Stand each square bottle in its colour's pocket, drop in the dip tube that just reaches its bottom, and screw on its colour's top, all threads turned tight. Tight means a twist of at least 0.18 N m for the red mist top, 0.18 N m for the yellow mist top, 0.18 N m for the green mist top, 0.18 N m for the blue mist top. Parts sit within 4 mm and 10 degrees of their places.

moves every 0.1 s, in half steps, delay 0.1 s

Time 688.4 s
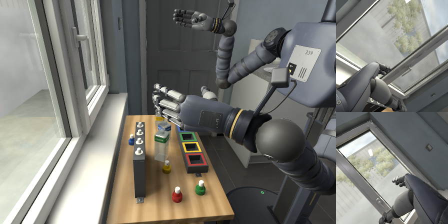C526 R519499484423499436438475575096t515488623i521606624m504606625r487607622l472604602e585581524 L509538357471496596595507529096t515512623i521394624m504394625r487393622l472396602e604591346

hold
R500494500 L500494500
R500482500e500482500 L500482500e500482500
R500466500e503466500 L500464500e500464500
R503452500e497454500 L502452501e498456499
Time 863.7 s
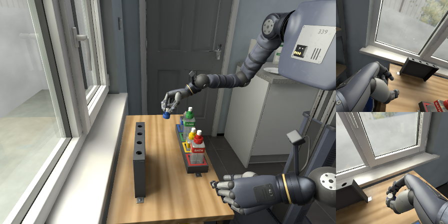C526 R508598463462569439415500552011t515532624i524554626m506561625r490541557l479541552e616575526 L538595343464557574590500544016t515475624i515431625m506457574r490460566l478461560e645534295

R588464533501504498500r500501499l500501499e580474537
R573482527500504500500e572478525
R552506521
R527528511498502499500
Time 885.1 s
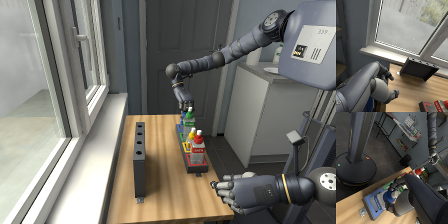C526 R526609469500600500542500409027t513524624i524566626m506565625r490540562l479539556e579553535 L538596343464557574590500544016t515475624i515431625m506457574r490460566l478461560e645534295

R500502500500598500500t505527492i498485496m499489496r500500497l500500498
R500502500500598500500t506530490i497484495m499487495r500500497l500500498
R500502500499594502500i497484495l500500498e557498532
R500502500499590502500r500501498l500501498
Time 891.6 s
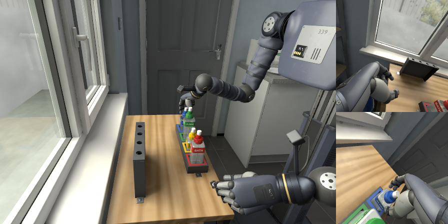C526 R526609470500600500459500591058t513510624i524583626m507583626r490541561l478540555e603586486 L538596343464557574590500544016t515475624i515431625m506457574r490460566l478461560e645534295

R502444501499496502500t502499500r500499504e495500481
R507440511493492509500r500500502l500500502e517504491
R514452521485488519500
R518472529480486525500r500500501l500500502
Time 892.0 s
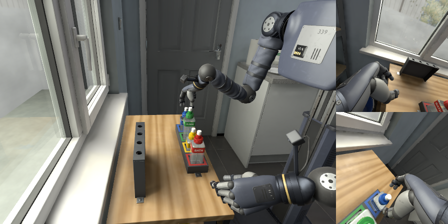C526 R527598472493600493454502589060t514509624i524584626m507585626r490540565l478540557e606587486 L538596343464557574590500544016t515475624i515431625m506457574r490460566l478461560e645534295

R518488532479486530500
R517496531479484530500l500500502e581496568
R518500529479484527500l501500501e583488572
R516502528477486526500e587484561
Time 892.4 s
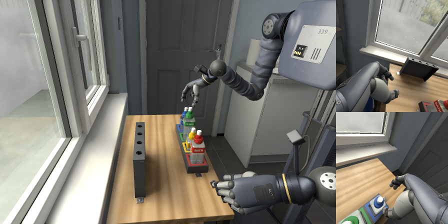C526 R531596478474593476443505582060t515509624i524585626m507585626r490540566l478540559e624586499 L538595343464557574590500544016t515475624i515431625m506457574r490460566l478461560e645534295

R516502528479486527500
R516502528479486527500
R516500528479486527500
R515502527479486527500
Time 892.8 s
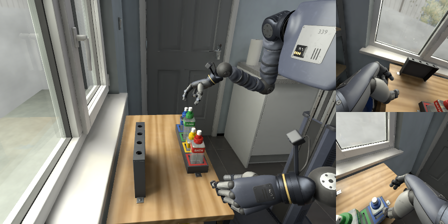C526 R534596483460581458433505574060t515509624i524585626m507585626r490540566l479540559e643580510 L538595343464557574590500544016t515475624i515431625m506457574r490460566l478461560e645534295

R515502527479486527500
R515502527479486527500
R513502525480486525500
R510500523484488523500
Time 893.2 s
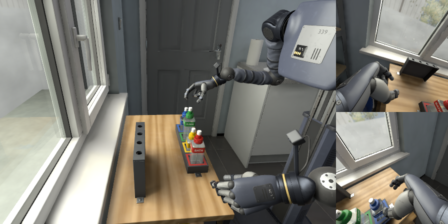C526 R536596488451565441424502565060t515509624i524585626m507585626r490540566l479540559e657569520 L538595343464557574590500544016t515475624i515431625m506457574r490460566l478461560e645534295

R508500516489492517500
R504500508493496509500
hold
hold
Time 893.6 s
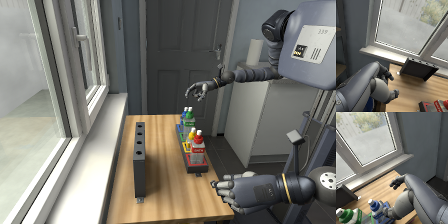C526 R537595490449557436422500562060t515509624i524585626m507585626r490540566l479540559e660564525 L538595343464557574590500544016t515475624i515431625m506457574r490460566l478461560e645534295

hold
hold
hold
hold
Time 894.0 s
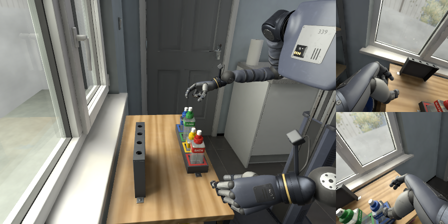C526 R537595490449557436422500562060t515509624i524585626m507585626r490540566l479540559e660564524 L538595343464557574590500544016t515475624i515431625m506457574r490460566l478461560e645534295

hold
hold
hold
hold
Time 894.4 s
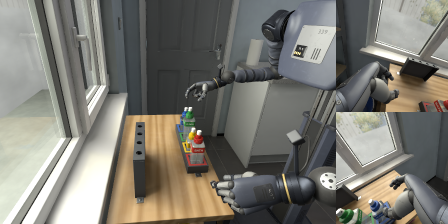C526 R537595490449557436422500562060t515509624i524585626m507585626r490540566l479540559e660564524 L538596343464557574590500544016t515475624i515431625m506457574r490460566l478461560e645534295

done
